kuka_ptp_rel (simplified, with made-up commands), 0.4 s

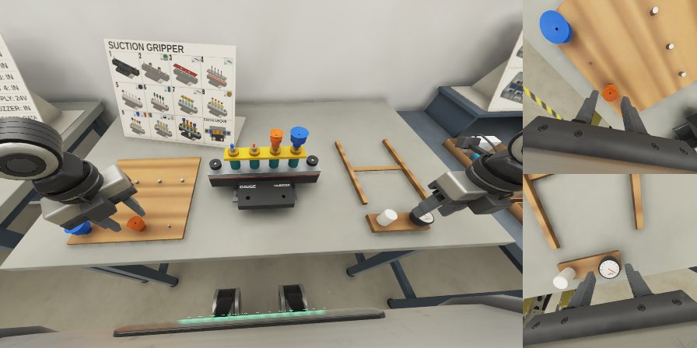R joints 118 104 -124 129 81 -89 27, 272 -403 59, 0 0 -100, 0 -100 0, 53. L joints 105 80 -116 138 84 -80 98, 289 281 63, 0 0 -100, 64 -77 0, 41. Torso joints 386. Base. Head -3 52. Camera 115 -4 424, 61 -3 -79, -5 -100 0

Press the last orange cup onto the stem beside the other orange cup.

R: PTP_REL {A1 0.04, A2 0.04, A3 0.07, A4 0.05, A5 0.04, A6 -0.10, A7 0.01}
L: PTP_REL {A1 0.42, A2 -1.71, A3 -6.48, A4 -1.03, A5 -4.07, A6 4.69, A7 1.15}
